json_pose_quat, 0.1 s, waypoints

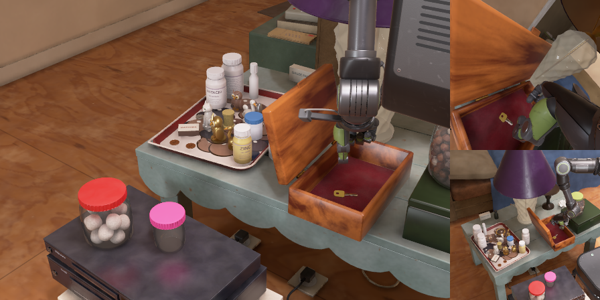R 312 -261 546, 0 0 -100, 42 -91 0, 22, tips 19 25 97, 20 76 98, 7 50 69, -12 47 62, -26 44 56. Camera -131 650 1190, 54 -65 -54, -78 -62 -3
{"arm": {"position": [0.312, -0.261, 0.546], "rotation": [0.000, 0.976, 0.217, 0.001], "gripper": 0.022, "thumb": [0.019, 0.025, 0.097], "index": [0.020, 0.076, 0.098], "middle": [0.007, 0.050, 0.069], "ring": [-0.012, 0.047, 0.062], "little": [-0.026, 0.044, 0.056]}}

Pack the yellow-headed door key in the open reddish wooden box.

{"arm": {"position": [0.310, -0.250, 0.568], "rotation": [0.002, 0.976, 0.217, -0.002], "thumb": [0.019, 0.025, 0.098], "middle": [0.007, 0.050, 0.070], "ring": [-0.012, 0.047, 0.063], "little": [-0.026, 0.044, 0.058]}}
